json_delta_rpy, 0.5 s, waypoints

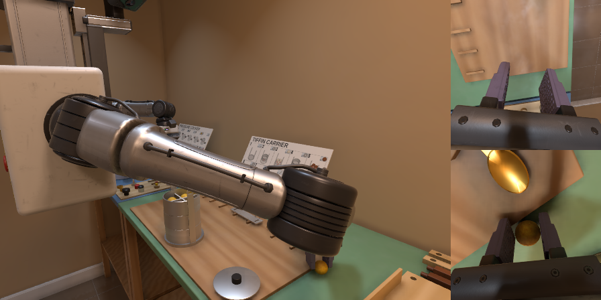R 521 -358 889, 0 -1 -100, 87 -49 0, 35. L 379 264 1100, -9 -29 -95, -95 30 0, 42. Base. Camera -31 -741 1331, 55 81 -21, 82 -57 -3

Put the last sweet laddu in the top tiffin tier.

{"right": {"position": {"x": -0.1, "y": -0.5, "z": 0.1}, "rotation": {"roll": 0.5, "pitch": -0.1, "yaw": 0.0}, "grip": 0.34}, "left": {"position": {"x": 0.0, "y": 0.0, "z": 0.1}}, "base": {"forward": 0.0, "left": -0.1, "turn_left": 0.0}}
